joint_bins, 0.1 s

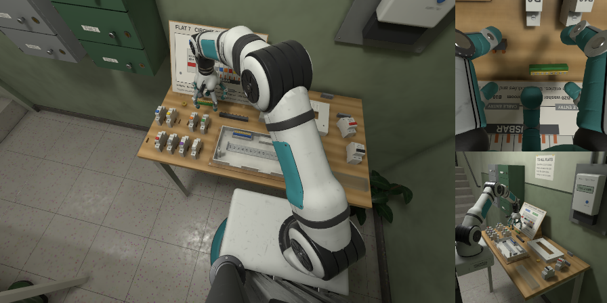R joints -39 47 73 0 61 3, 566 414 94, -1 -1 -100, 80 60 -1, 80, tips 0 -65 147, 62 -20 147, 34 47 147, 13 -17 93, -55 -18 147. Torso joints 685. Base. Camera 3 203 760, 43 10 -90, 23 -97 0

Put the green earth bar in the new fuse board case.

127 136 120 128 128 129 129 128 128 128 128 128 128 128 128 128 128 128 128 128 128 128 128 128 128 128
